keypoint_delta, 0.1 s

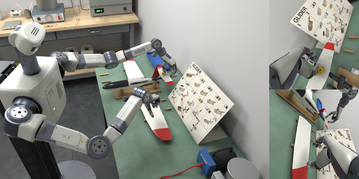R 103 881 923, 33 94 -9, 24 1 97, 64, tips 15 7 125, 23 86 125, 6 86 125, -10 40 66, -21 39 60. L 229 868 1284, 0 100 0, -93 0 37, 37, tips 10 -20 124, 24 -72 126, 6 -72 125, -10 -40 66, -21 -39 59. Base. Camera 1000, 0 62 78, 100 1 0

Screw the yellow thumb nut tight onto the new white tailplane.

R501500499499501500499501500t500500500i500500500m500500500r500500500l500500499 L502500490514500493486500505t507495500i500500500m500500500r500500500l500500500 B500500500
